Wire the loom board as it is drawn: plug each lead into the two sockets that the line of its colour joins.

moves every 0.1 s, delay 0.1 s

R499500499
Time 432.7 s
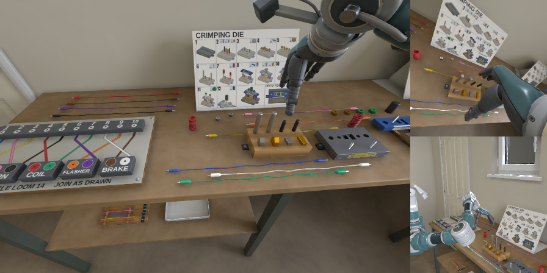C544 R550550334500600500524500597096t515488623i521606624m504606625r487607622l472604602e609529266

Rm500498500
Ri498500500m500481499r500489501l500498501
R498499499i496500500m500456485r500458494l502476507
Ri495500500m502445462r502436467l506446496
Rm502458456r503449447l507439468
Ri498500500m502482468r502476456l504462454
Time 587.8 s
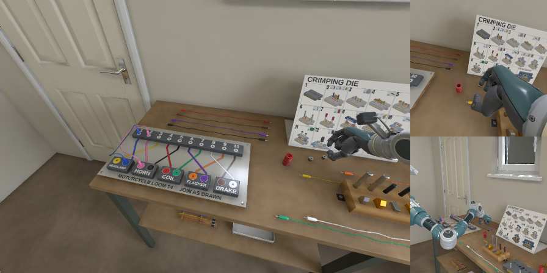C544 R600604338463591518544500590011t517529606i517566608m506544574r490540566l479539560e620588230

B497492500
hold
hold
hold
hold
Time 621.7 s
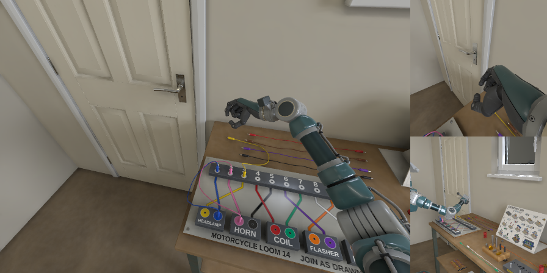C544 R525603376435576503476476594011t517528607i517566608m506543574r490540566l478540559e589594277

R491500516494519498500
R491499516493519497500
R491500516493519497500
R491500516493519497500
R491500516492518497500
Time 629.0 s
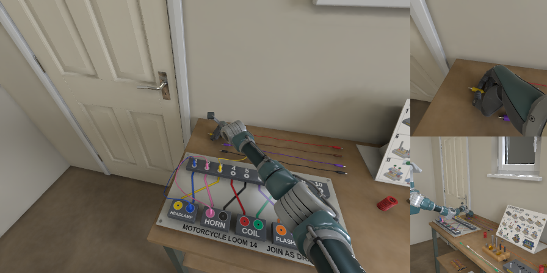C544 R514646398451585520539500592000t518535606i519554608m506544568r490540561l479539555e559597289

R499483499t500507496i501493495m500500497r500501497l500501498
R499481499t500505498i501495497m500500497l500501498
R499482499
R499488499m500501498r499501499l500501499
R499495499l500501499
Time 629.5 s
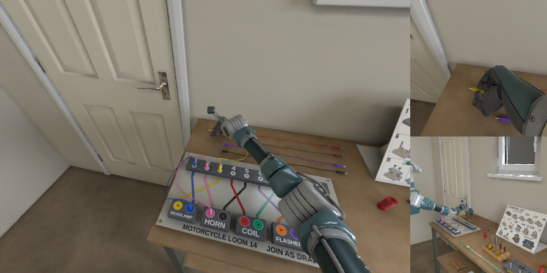C544 R514639398451585520539500592000t518535606i519555608m506544564r491541557l479540552e562596289

hold
Rt501505497r500501499
R499499499
R498493498500497498500
R498485496500494495500
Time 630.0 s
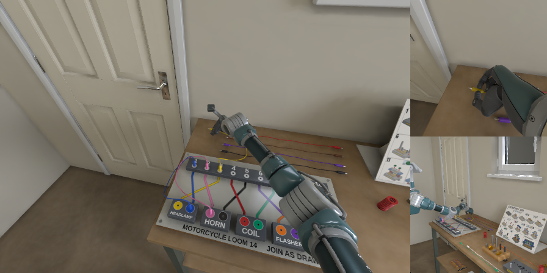C544 R514637398451585520538500592000t518535606i519554608m506545563r490542556l478541551e562595289

R497474495501490491500e508483506
R497468493501487488500
R495462493502485487500t501506497i501494496r500501500
R495461492502485487500i500495497
R495460492503485487500
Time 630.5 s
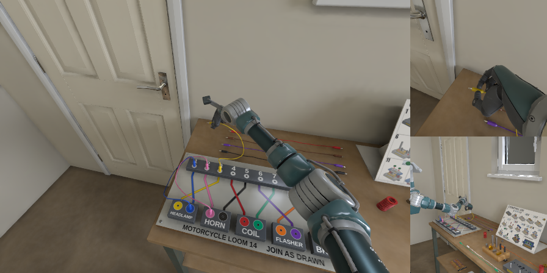C544 R513623396464592513518493598000t518535606i520554608m506545563r490543556l478541551e566588292

R495460491504485487500
R496460491504484487500t500505498
R496459491505484488500e508475506
R495459490506485488500
R495460488507485488500
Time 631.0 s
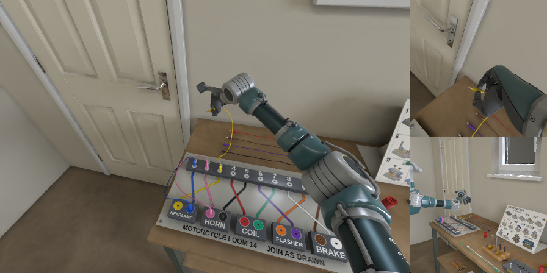C544 R512603392481597513488485598000t518535606i519554608m506545563r490543556l478541551e570577294

R494461486507485489500
R494463484507485490500
R492465481508484490500
R492468479508484490500
R491470476509484491500
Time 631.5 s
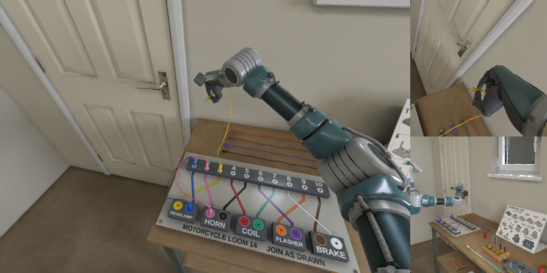C544 R510584385495597523459477588000t518535606i519554608m506545563r490543556l478541551e576567295

R491473474509484491500
R491476471510484492500t501506497i501494497e516489494
R490479469510484493500t501505498i501495497
R489481467510484494500
R488484464509484494500
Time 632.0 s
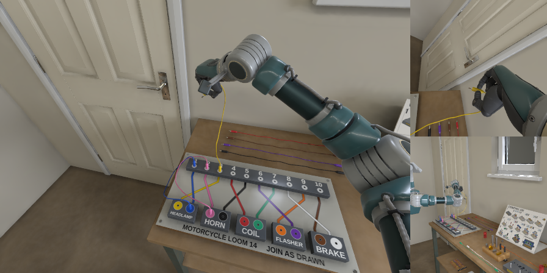C544 R506571372500592539433471568000t518535606i519554608m506545563r490543556l478541551e584562292

R488486462509483494500t501506497i501494496
R487488459509483494500t501508496i502493495
R487490457509483495500t501509496i502491495
R487491457509483496500t501508497i502493496
R487494458509482497500t501509496i501491495
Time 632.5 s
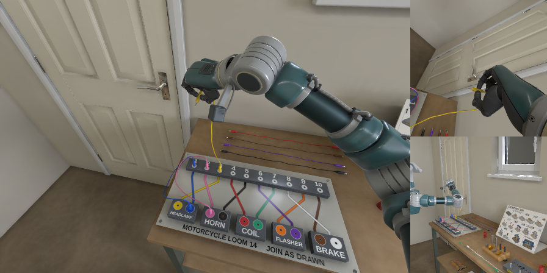C544 R500564352495584554413470540000t518535606i520554608m506545563r490543556l478541551e591562287

R487497459509482497500t501510495i500490494
R487502462509482497500t501511494i500489493
R487506464508482497500
R489510469508482497500e511507490
R490511473508482498500t501508496i500491495
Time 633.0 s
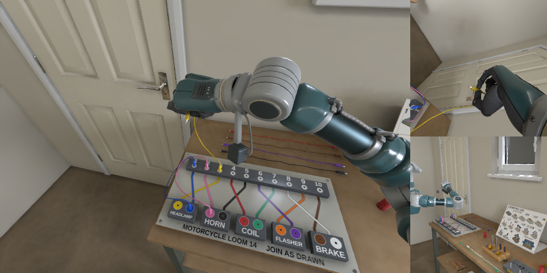C544 R493564333480575563405471506000t518536606i521554609m506545563r490543556l478541551e597565283

R492514478508481498500t501507496i499492495
R492515481508481498500t501505497i500494496
R493517483508482498500
R493519484507482498500i501495497
R493522486507481498500
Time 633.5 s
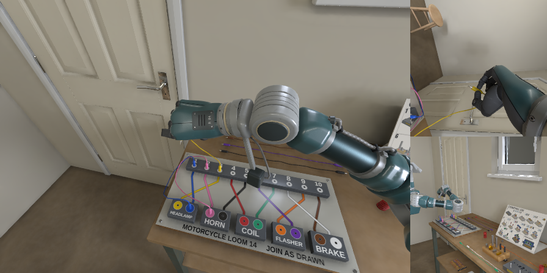C544 R489571323462567564408476470000t518535606i519554608m506545563r490543556l478541551e601570278

R493523487508481498500
R493525489508481499500
R494526489508481499500
R494527490508481499500
R494527491508481499500
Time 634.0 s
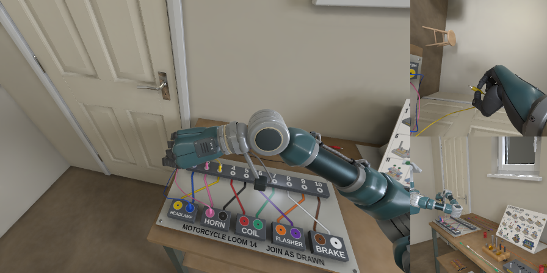C544 R486583316443560556423483439000t518535606i519554608m506545563r490543556l478541551e600581275

R493527491508481499500
R493527491508481500500
R493527491508482500500
R494527491508482500500e489515500
R495527492508482501500e489513500
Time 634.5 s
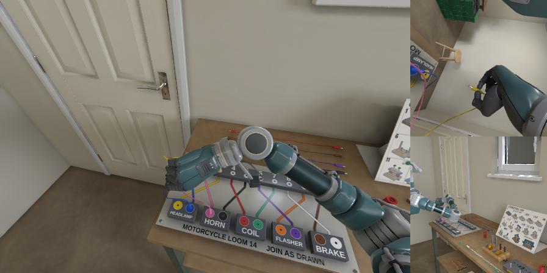C544 R482597311426553542447493415000t518535606i519554608m506545563r490543556l478541551e595593274

R495528494507482501500e487513501
R496534496505487501500e489516497
R496542497e493518491
R498540497
R499529498
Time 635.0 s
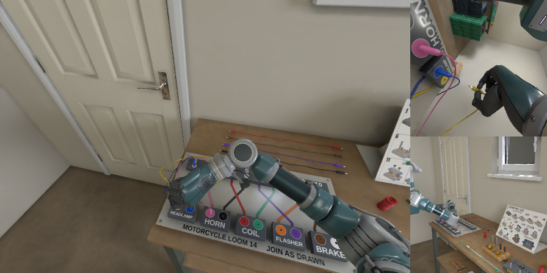C544 R480614308417549529467500406000t518535606i519554608m506545563r490543556l478541551e590601272

R499518500
R498511500
R499506500
R499505499
hold
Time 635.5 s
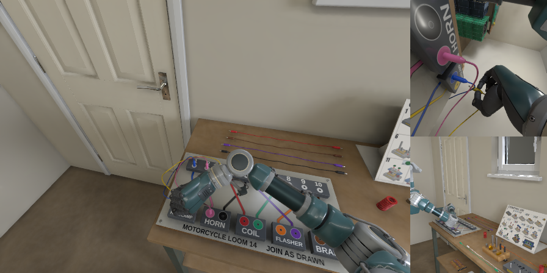C544 R480622308418549529467500406000t518535606i519554608m506545563r490543556l478541551e589605269

R499502499
hold
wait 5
R497507503498500501500
R495514506496500502500
R495516505496500503500
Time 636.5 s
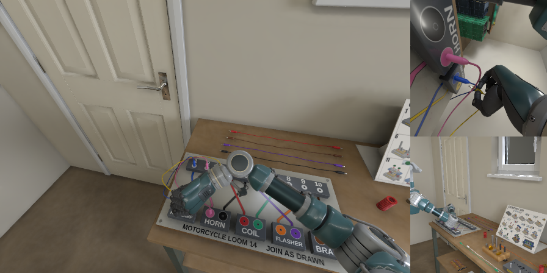C544 R480624309417549529467499406000t518535606i519554608m506545563r490543556l478541551e588606269

R497511502498500502500
R500508500
R500506499
R501504498
R501502496
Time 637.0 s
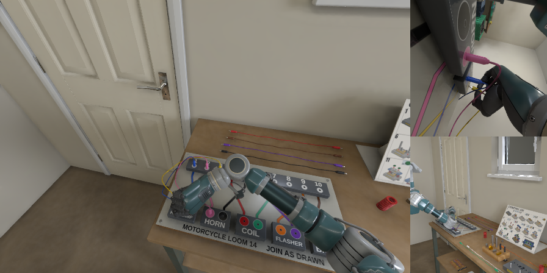C544 R479629310416547527467494406000t518535606i519554608m506545563r490543556l478541551e585609268

R503501495t500507497i501493496
R503501495t500508497e506497498
Rt501509496i502491495
Rt501510495i502490494
R499501500t502512494i502488493
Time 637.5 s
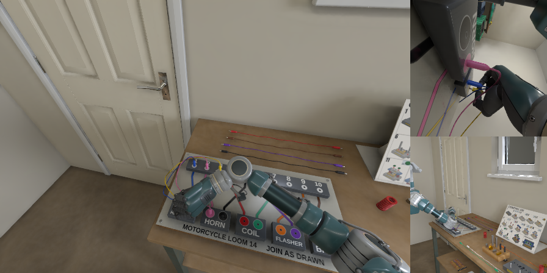C544 R481630309416547527467495406000t517535606i519555609m506545563r490543556l478541551e587608267

R498501501t502513494i502487492
hold
R498502500t502513493
hold
hold
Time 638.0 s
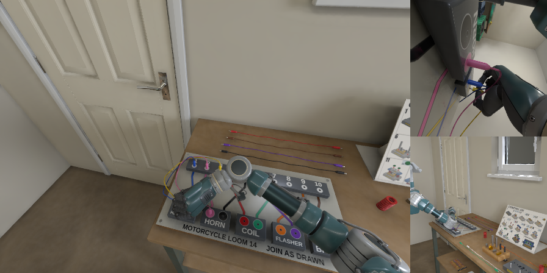C544 R481630309416547527467494406000t516536606i520555610m506545563r490543556l478541551e587608267

hold
R500501500t504520488i503480485m500500501l500500501
R500502500t506528479i506473475
R500502500t506528478i506473474
R500503500t506529478i507472474
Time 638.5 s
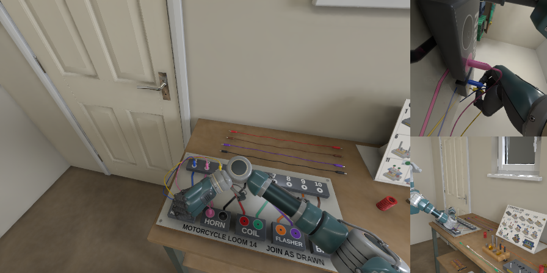C544 R481630309416547527467494406000t516537606i519555610m506545564r490543556l478541552e587609267

R500504500m500500499l500500499
R500504500
R500505500
R499505499
hold
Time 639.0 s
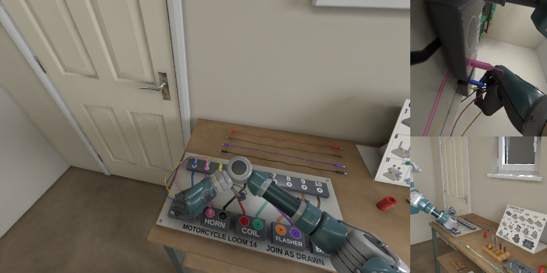C544 R481631309416547527467495406000t515539606i518557610m506545563r490543556l478541551e587609267

hold
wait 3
R500502500
hold
R500503500
R500504500
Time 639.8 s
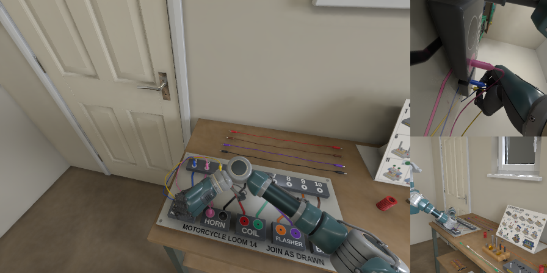C544 R481631309416547527467495406000t515539606i518557610m506545563r490543556l478541551e587609267

R501507501499500500500
R501510501
R501511501498500500500
R501512501i508469472
R501512502
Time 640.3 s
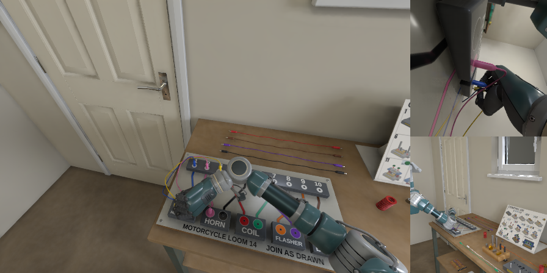C544 R481632310416547526467493406000t513540605i518558610m506545563r490543556l478541551e586610267

R501512501499501500500
hold
R500511500
Rt510523482
hold
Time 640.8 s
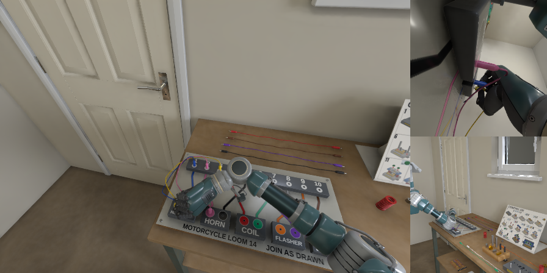C544 R481633310415547525467491406000t512542604i518559610m506544562r490543556l478541551e586610267

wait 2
R500510501
hold
R500511502
R500512502
R500512501
hold
R500509500
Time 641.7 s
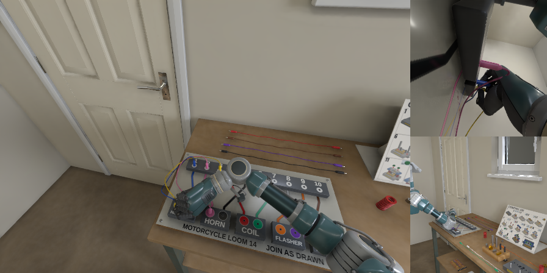C544 R481634311415547525467491406000t512542604i518560610m506544562r490543556l478541551e585610267

hold
hold
R500504499502500499500
R499500498503500498500
R499499498
hold
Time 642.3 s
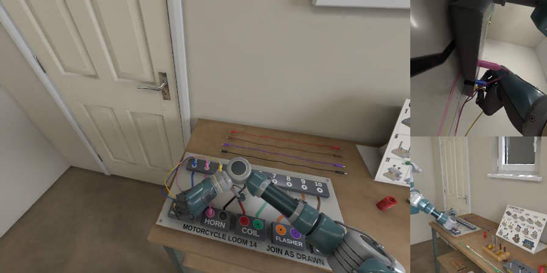C544 R481633310416548526467493406000t513541604i518559610m506544562r490543556l478541551e586610266

hold
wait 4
Rt508521484i507470476m500501501l500500501
Rt506509493i504482487m500500505r500498504l501499503
Rt504494501i500500496m500499506r500496506l501498507
Rt503488503i499507497m500499510r500498505l501499505
